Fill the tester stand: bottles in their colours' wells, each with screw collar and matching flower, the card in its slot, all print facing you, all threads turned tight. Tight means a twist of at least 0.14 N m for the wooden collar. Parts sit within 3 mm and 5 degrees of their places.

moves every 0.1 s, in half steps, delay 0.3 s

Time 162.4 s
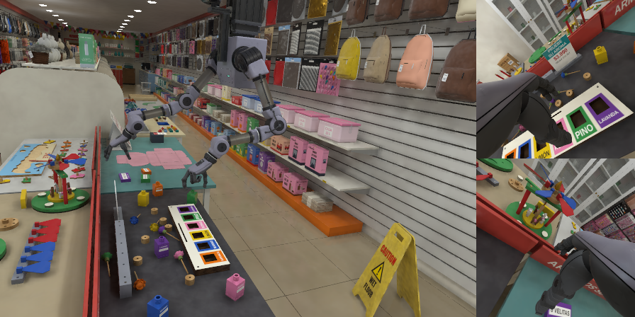C516 R343634672500599513403503476096t515488623i526605624m505606625r484606622l460602603e425556723 L461637594500600500593500537076t515498624i525408625m505408625r489460566l473462559e553567640

R459492589510512502500
R460490593510512500500
R462488594510514500500
R463486598512514503500
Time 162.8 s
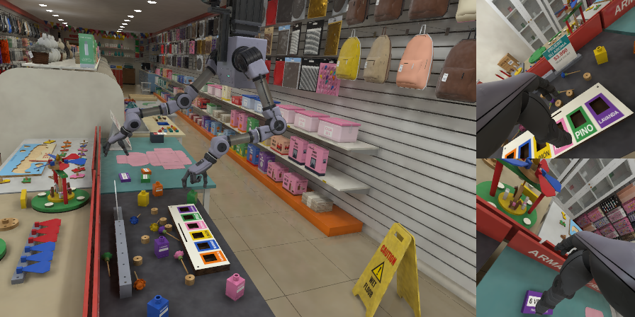C516 R335634690500598520401503485096t515488623i526605624m505606625r484606622l460602603e422556730 L461637594500600500593500538076t515499624i525408625m505408625r489460566l473462559e553567639

R465482598512514503500
R467482599512514503500
R467478599512514503500
R469476597510514502500
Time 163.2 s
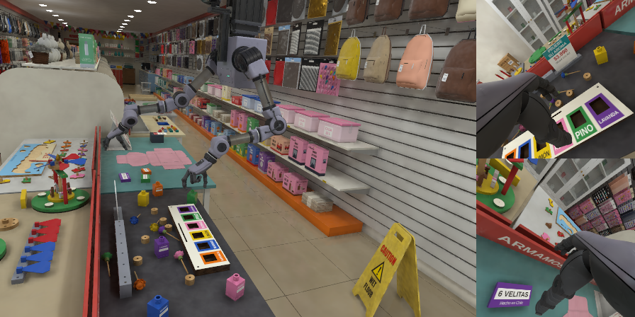C516 R326631711501596527400502495096t515488623i526605624m505606625r484606622l460602603e417555738 L461637594500600500593500538076t515499624i525408625m505408625r489460566l473462559e553567639

R471472600510514502500
R475470599510514502500
R478468597510514502500
R479468598512514503500
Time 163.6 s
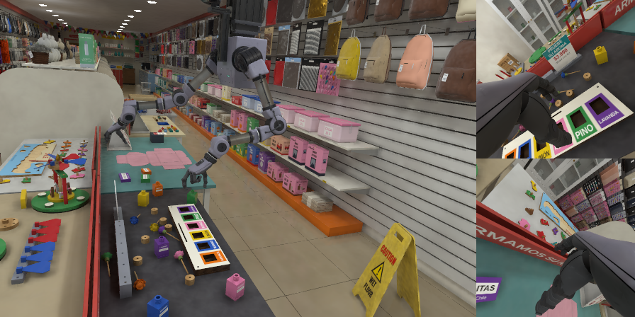C516 R320626732503594535400501506096t515488623i526605624m505606625r484606622l460602603e414554747 L461637594500600500593500538076t515499624i525408625m505408625r489460566l473462559e553567639

R480466596512516503500
R484464589510514502500
R486462589508514502500
R488464588508514502500
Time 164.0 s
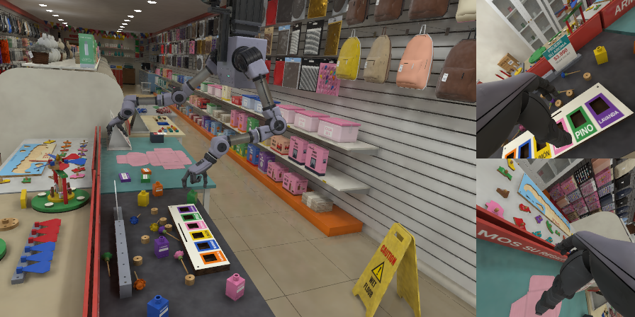C516 R315619754505591541401498516096t515488623i526605624m505606625r484606622l460602603e411551757 L461637595500600500593500537076t515499624i525408625m505408625r489460566l473462559e553567639

R491462584510514502500
R493462579509512504500
R495462577507512504500
R497464571506512501500
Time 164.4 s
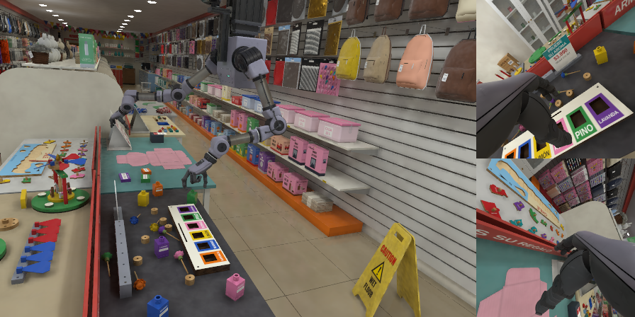C516 R312611774508588546404495527096t515488623i526605624m505606625r484606622l460602603e409548765 L461637595500600500593500538076t515499624i525408625m505408625r489460566l473462559e553567639

R497464567508510502500
R498466564508510502500
R502468558505510503500
R501468552505510503500
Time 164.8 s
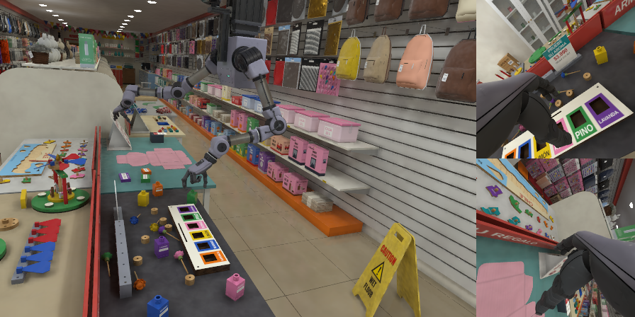C516 R311603790511586550407491535096t515488623i526605624m505606625r484606622l460602603e408545772 L461637595500600500593500538076t515499624i525408625m505408625r489460566l473462559e553567639

R502472548506508501500
R502474542504506501500
R500474539503506503500
R502478533503506503500
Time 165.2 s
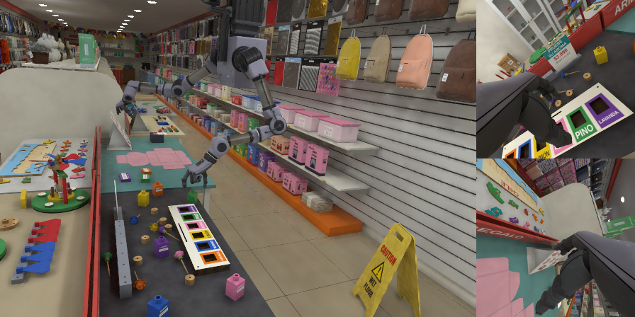C516 R311596804513584553410487542096t515488623i526605624m505606625r484606622l460602603e408542778 L461637595500600500593500537076t515499624i525408625m505408625r489460566l473462559e553567639

R501482527502506500500
R502486523502504500500
R501488519502504500500
R503492513
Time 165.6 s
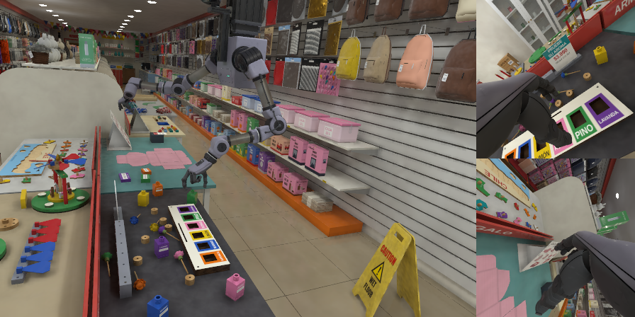C516 R311590812514583555412485545096t515488623i526605624m505606625r484606622l460602603e408540782 L461637595500600500593500538076t515499624i525408625m505408625r489460566l473462559e553567639

R500494508502502500500
R501498504
hold
R500500500
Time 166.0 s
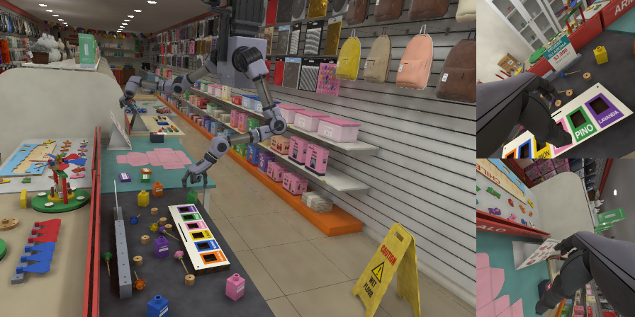C516 R312588816515582555414484548096t515488623i526605624m505606625r484606622l460602603e407538784 L461637594500600500593500538076t515499624i525408625m505408625r489460566l473462559e553567640

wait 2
B501501496
B504502485
B509503470
B514505456
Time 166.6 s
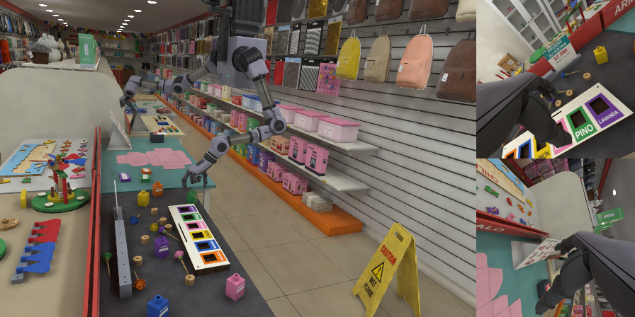C516 R312587817515582556414484548096t515488623i526605624m505606625r484606622l460602603e407538784 L461637595500600500593500538076t515499624i525408625m505408625r489460566l473462559e553567640

B517507445
B520508435
B521508429
B522508427
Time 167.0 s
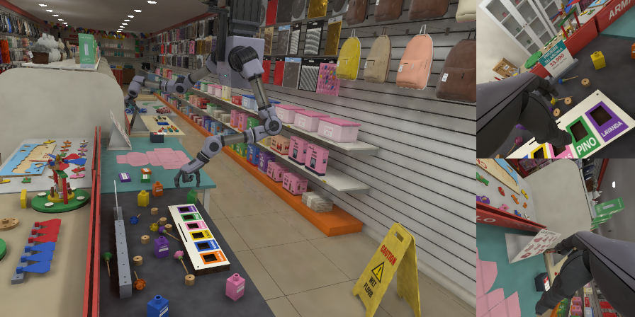C516 R319587829520582554418484555096t515488623i526605624m505606625r484606622l460602603e411538789 L449637596500600500595500530076t515499624i525408625m505408625r489460566l473462559e544567633

B522507429
B521507431
B519507438
B515506450
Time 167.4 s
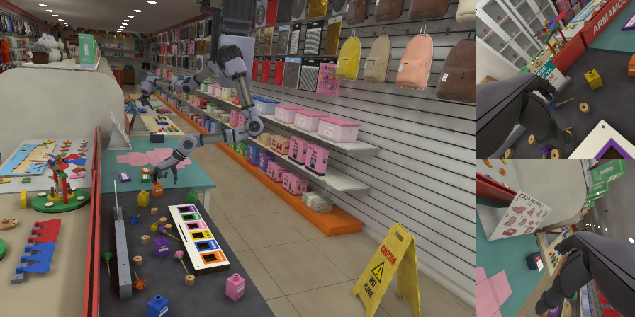C516 R341587858530582549431484570096t515488623i526605624m505606625r484606622l460602603e423538800 L421637603500600500600500510076t515499624i525408625m505408625r489460566l473462559e521567620

B511505461
B507503476
hold
hold
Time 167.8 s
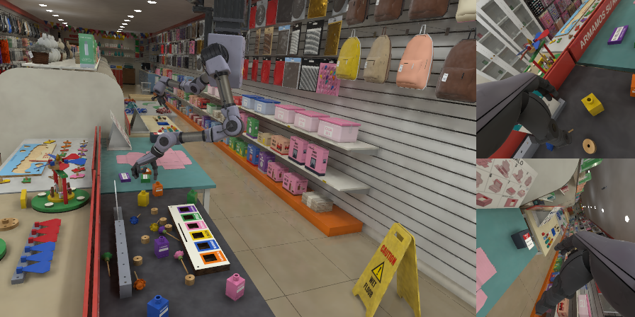C516 R365588880539582542445484582096t515488623i526605624m505606625r484606622l460602603e435538807 L396637614500600500600500491076t515499624i525408625m505408625r489460566l473462559e498567613

hold
hold
hold
hold
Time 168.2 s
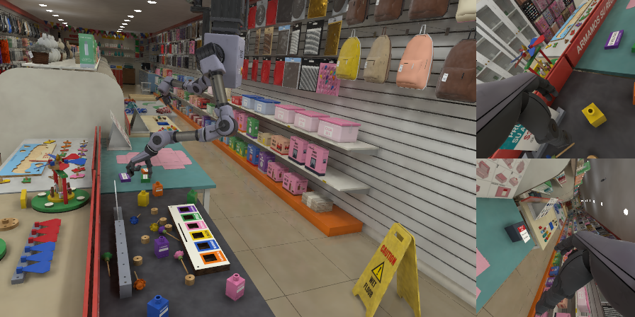C516 R371587885541582541449484584096t515488623i526605624m505606625r484606622l460602603e438538809 L391637618500600500599500487076t515499624i525408625m505408625r489460566l473462559e493567611

R500504500 L500504500
R500518500e500518500 L500518500e500518500
R500536500e500536500 L500534500e500536500
R500548498e500546500 L500546500e500546500
R500548500e498544500 L500548500e500546502
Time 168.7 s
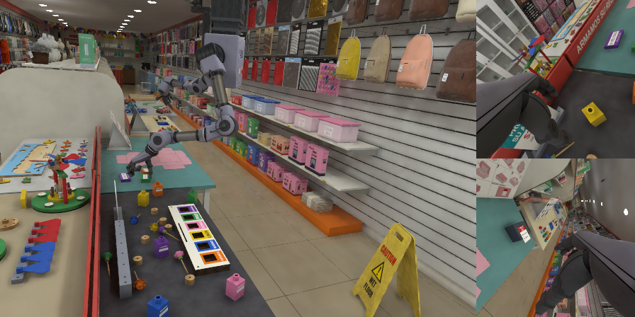C516 R371588885541582541449484584096t515488623i526605624m505606625r484606622l460602603e438538809 L391637617500600500599500487076t515499624i525408625m505408625r489460566l473462559e493567611

R500542502e500542500 L500544500e500544502
R500530500e503540503 L500532500e501538496
R500514500 L500514500
hold
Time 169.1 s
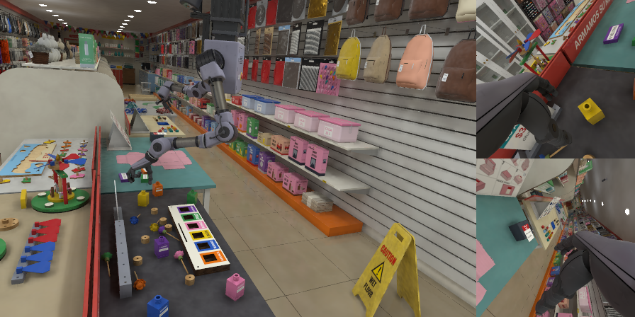C516 R371597884541582541449484584096t515488623i526605624m505606625r484606622l460602603e438547808 L391646617500600500599500487076t515499624i525408625m505408625r489460566l473462559e493576612

hold
hold
hold
L500504516500502500500
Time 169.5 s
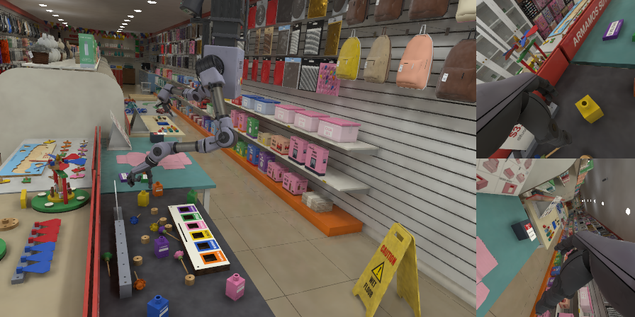C516 R371601885541582541449484584096t515488623i526605624m505606625r484606622l460602603e438552809 L391650617500600500599500487076t515499624i525408625m505408625r489460566l473462559e493581611

L499508537500504500500
L498516555500504500500
L499522560500504500500
L500524548500504500500
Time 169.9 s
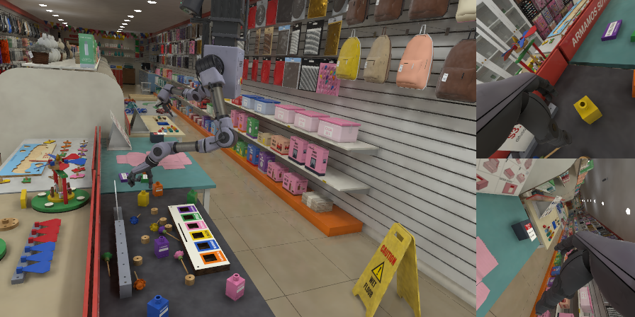C516 R371601884541582541449484584096t515488623i526605624m505606625r484606622l460602603e438552809 L391651620500600500599500486076t515499624i525408625m505408625r489460566l473462559e493581613

L499520527500504500500
L500512508
L500506502
hold
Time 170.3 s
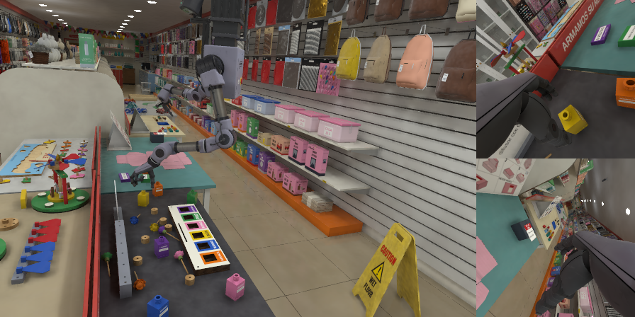C516 R371601885541582541449484584096t515488623i526605624m505606625r484606622l460602603e438552809 L391655631500600500599500483076t515499624i525408625m505408625r489460566l473462559e492585626

hold
hold
L499508498500494500500t500496500i500504500m500503500
L497520495500488500500t500493500i499507500m500507500
L497534497500486500500t500490500i499510500m500510500
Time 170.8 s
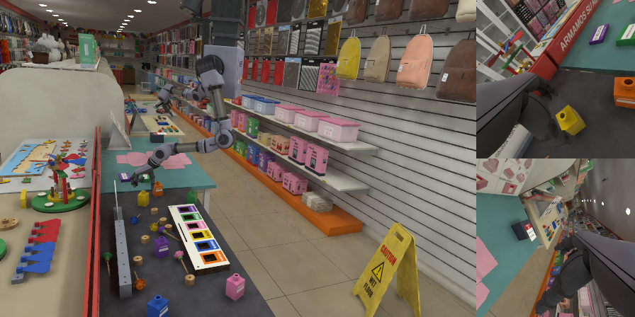C516 R371601885541582541449484584096t515488623i526605624m505606625r484606622l460602603e438552809 L391657631500600500598500482076t515499624i525408625m505408625r489460566l473462559e492585627

L497544497500488500500t500489500i499511500m500511500
L499546498t500489500i499511500m500511500
L500540498t500489500i499511500m500511500
L500528500t500492500i500505500m500505500
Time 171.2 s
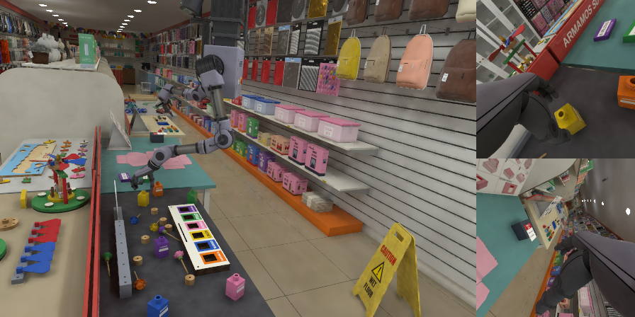C516 R371601885541582541449484584096t515488623i526605624m505606625r484606622l460602603e438552809 L390661631500600500599500489064t515493624i524415625m505414625r489460566l473462559e490586629

L500516500t500502500i500501500
Lt501490498i500505499m500505498r500500499l500500499
Lt502476494i499512497m500512496r500500497l500500497
Lt503466490i499517496m500516495
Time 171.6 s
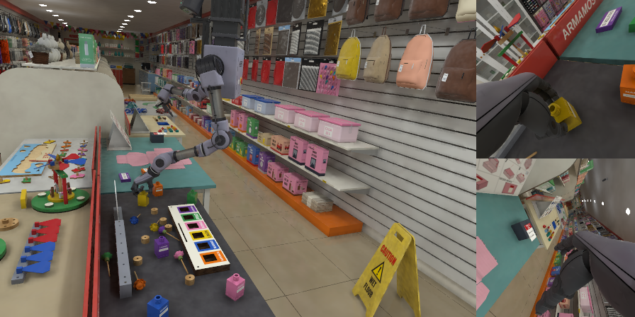C516 R371601885541582541449484584096t515488623i526605624m505606625r484606622l460602603e438552809 L390669630500600500600500492042t515482625i523426626m505426626r489460566l473462559e487587631

Lt503468490m500515495r500500497
Lt503467490i499518496m500517495r500500497l500500498
Lt503470491i499517496m500515495l500500498
L500498500t503474493i499514497m500513496r500500497l500500498
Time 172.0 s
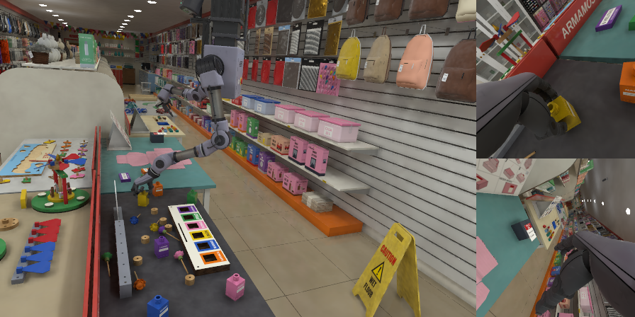C516 R371601885541582541449484584096t515488623i526605624m505606625r484606622l460602603e438552809 L390670630500600500600500492038t514480624i523427625m505427625r489460563l473462557e487587631

L502490500t503478495i499512498m500511497r500500497l500500498
L509478498500506500500t503481496i499510498m500509498l500499498
L531462493500522500500t502484497i499509498m500508498r500499497l500499498
L555452485500542500500t502486497i499508498m500507498l500499498
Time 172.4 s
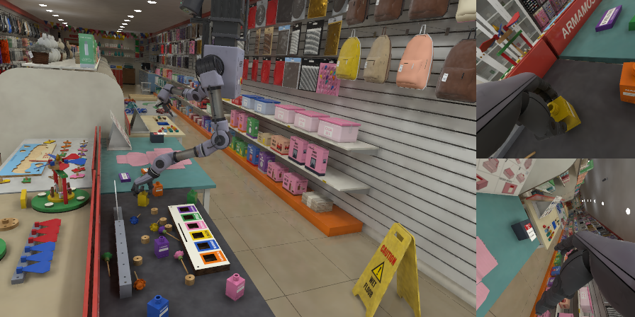C516 R371601885541582541449484584096t515488623i526605624m505606625r484606622l460602603e438552809 L390670630500600500600500492038t514481624i523428625m505427625r489460560l473462555e487587631

L582448479500562500500t501487498i499507499l500499498
L594452478500572500500r500499499
L576464484502560500500t501483497i499509499m500508498r500498499l500499499
L549476492502540499500t502481496i499510498
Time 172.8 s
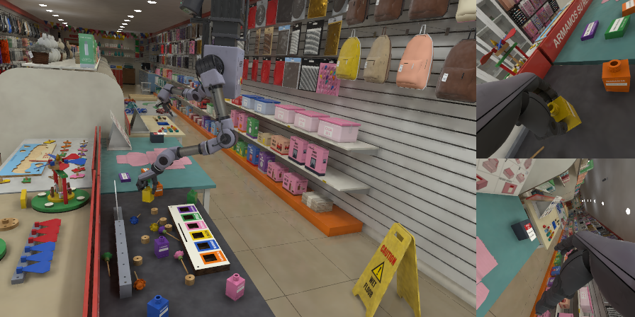C516 R371601885541582541449484584096t515488623i526605624m505606625r484606622l460602603e438552809 L399661628500600500595500470039t515481624i523427625m505427625r488459557l473461552e494584624

L526486496502522499500t502482496i499509498
Lt502483497
hold
hold
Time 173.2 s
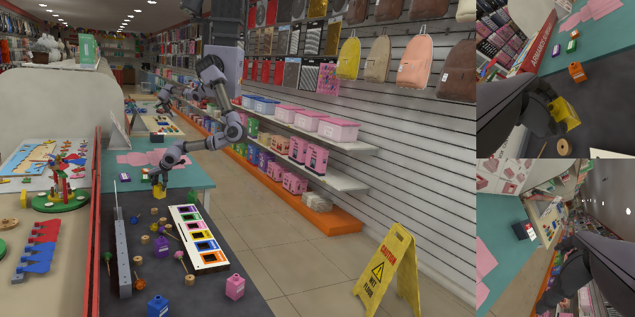C516 R371601885541582540449484584096t515488623i526605624m505606625r484606622l460602603e438552809 L413654625500600500577500437039t515481624i523427626m505427625r488457556l472460551e503573604

hold
L500500500t501484497i499508498 B497504500
B491512500
B484521500
Lt501483497 B478530500
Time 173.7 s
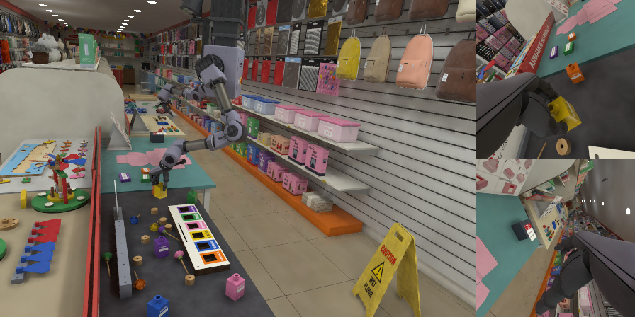C516 R371601885541582541449484584096t515488623i526605624m505606625r484606622l460602603e438552809 L413654625500600500576500435039t515481624i523428625m505427625r488457556l472460551e503571601

Lt502482496i499509498 B473536499
B468543499
B465547499
B462551499
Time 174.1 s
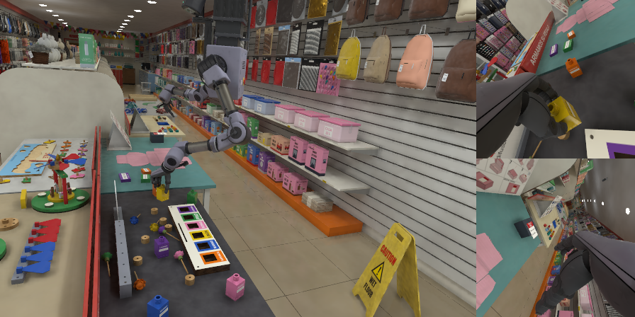C516 R376601876541582540449484584096t515488623i526605624m505606625r484606622l460602603e443552800 L418654617500600500576500435039t515481624i523427625m505427625r488457556l472460551e508571593

B460554499
Lt501481496i499510498m500509497 B459554499
B460554499
B462551499
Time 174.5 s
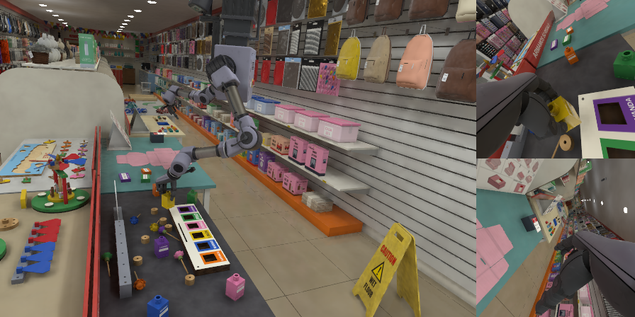C516 R389601855541582540449484585096t515488623i526605624m505606625r484606622l460602603e455552778 L430654595500600500576500435039t515481624i523427625m505427625r488457556l472460551e520571571

Lt502481496 B465548499
B467544499
B472537500
B477531500
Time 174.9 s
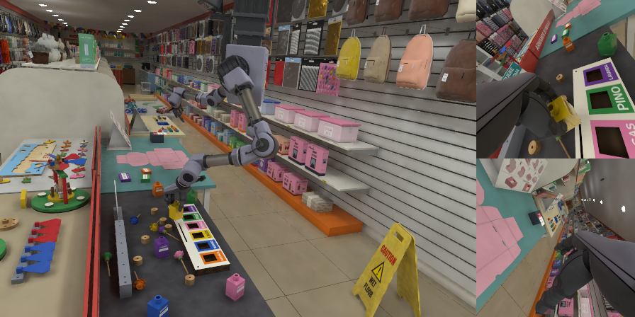C516 R404601829541582540449484585096t515488623i526605624m505606625r484606622l460602603e470552753 L444654569500600500576500435039t514481624i523427625m505427625r488457556l472460551e534571545

B483523500
B489514499
B495506499
hold
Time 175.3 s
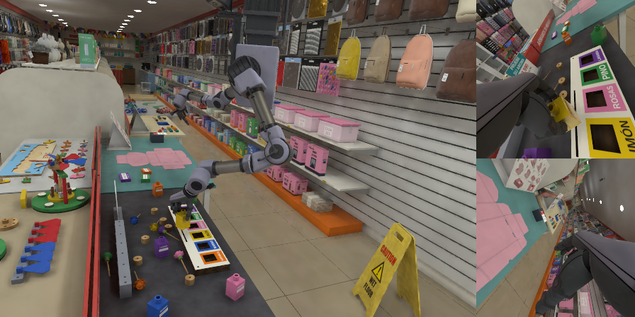C516 R414601810541582540449484585096t515488623i526605624m505606625r484606622l460602603e480552734 L454654551500600500576500435039t515481624i523427625m505427625r488457556l472460551e544571527

hold
hold
hold
hold
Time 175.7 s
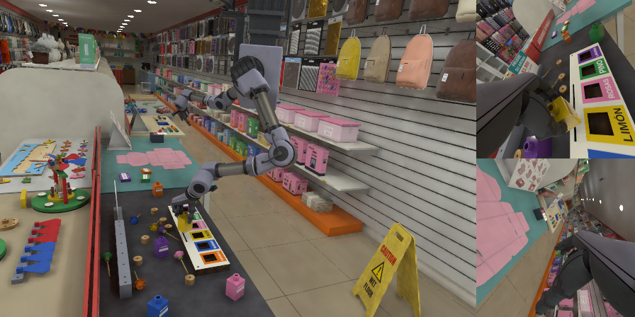C516 R417601807541582540450484585096t515488623i526605624m505606625r484606622l460602603e483552730 L456654547500600501576500435039t515481624i523427625m505427625r488457556l472460551e546571522

hold
L517502504500516500500
L536508511500534500500
L556516516500552500500
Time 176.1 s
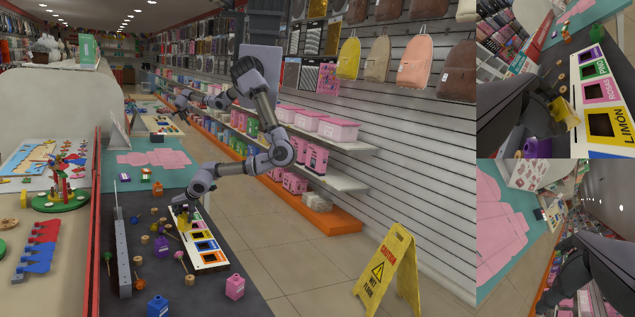C516 R417601807541582540450484585096t515488623i526605624m505606625r484606622l460602603e483552730 L456654547500600500576500435039t515481624i523427625m505427625r488457556l472460551e546571523

L565522519500560500500
L554522516500548500500
L531520510500528498500
L511514505502512499500
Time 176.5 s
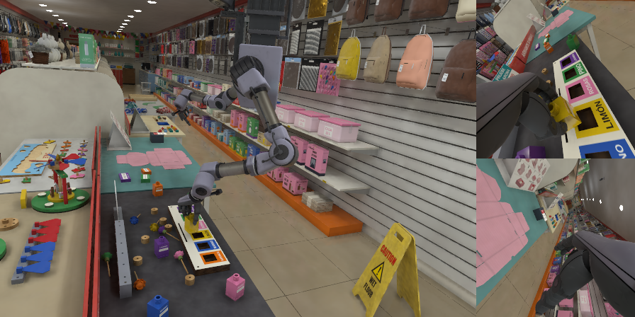C516 R417601807541582540450484585096t515488623i526605624m505606625r484606622l460602603e483552730 L465657550500600500554500416039t515481624i523427625m505427625r488457556l472460551e546570520

hold
hold
hold
L500500500
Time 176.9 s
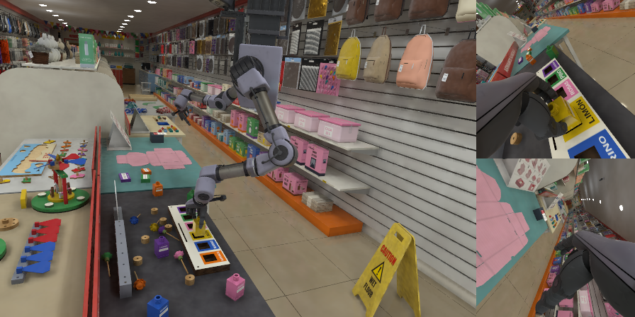C516 R417601807541582540450484585096t515488623i526605624m505606625r484606622l460602603e483552730 L471661552500600501537501407039t515481624i523427625m505427625r488457556l472460551e546570521

hold
L498500500
L496502501
L494506500499500498500
L496508501
L498510500
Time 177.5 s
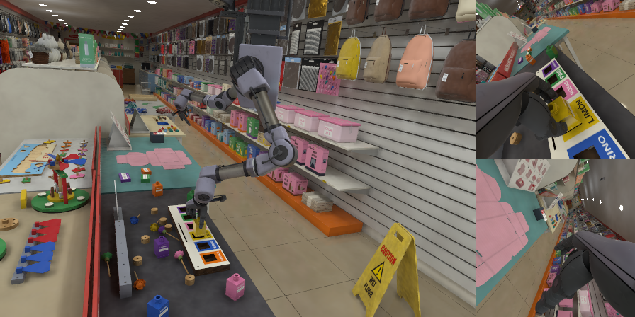C516 R417601807541582540450484585096t515488623i526605624m505606625r484606622l460602603e483552730 L471661552500600501537501407039t515481624i523427625m505427625r488457556l472460551e546570521

L500510500
L500510500
L500510500
L500510500
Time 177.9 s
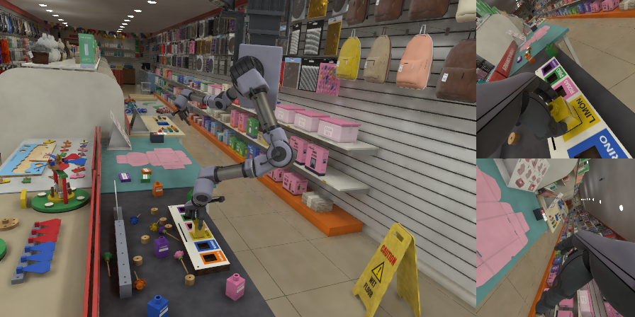C516 R417601807541582540450484585096t515488623i526605624m505606625r484606622l460602603e483552730 L470663552501600500537500407039t515481624i523427625m505427625r488457556l472460551e544572523

L500512500
L500512500
L500510500
L500506500
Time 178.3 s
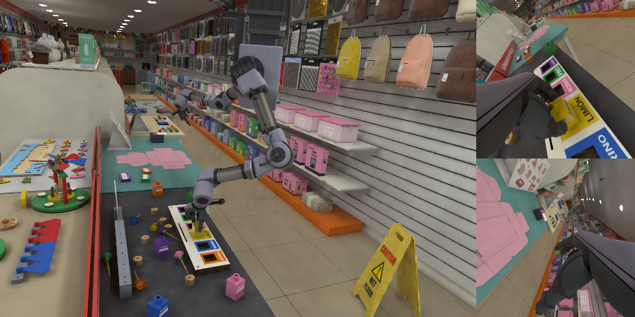C516 R417601807541582540450484585096t515488623i526605624m505606625r484606622l460602603e483552730 L470665552501600500537500407039t515481624i523427625m505427625r488457556l472460551e544573524

hold
hold
Lt502482496
L500502500t501491499i500504499m500504499
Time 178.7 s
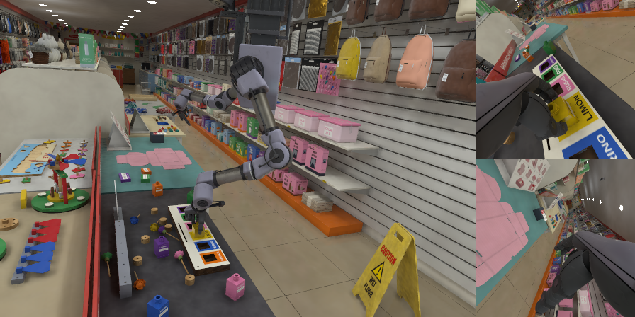C516 R417601807541582540450484585096t515488623i526605624m505606625r484606622l460602603e483552730 L470668552501600500537500407039t515481624i523427625m505427625r488457556l472460551e543574525

Lt500501500i500499500m500500501
Lm500499500
L499496498i500499500m500499500
L499482498t500500499i500499500m500499499
L497466495500498500500t500501500i500498500m500498500
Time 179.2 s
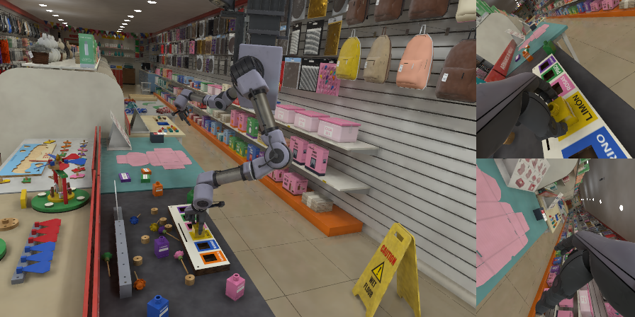C516 R417601807541582540450484585096t515488623i526605624m505606625r484606622l460602603e483552730 L470668552501600500537500407041t515482624i523427625m505427625r488457556l472460551e543574525

L489454477500490500500t500505500i501495500m500494500r500500501l500500501
L479450453500478502500t500508500i501492500m500491500r500501505l500501504
L465464425500462502500t500510500i501489500m500489500
L456482404500450502500t500510500i501489500m500489500r500501505l500501504
